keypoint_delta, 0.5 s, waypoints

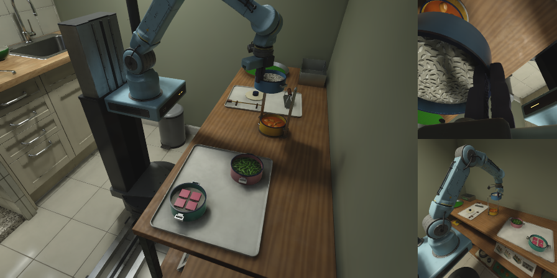R 187 370 843, 1 100 1, -86 2 -51, 3. Camera 659, 0 61 79, 100 0 0

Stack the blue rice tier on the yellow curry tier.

R560479537496500502508500502
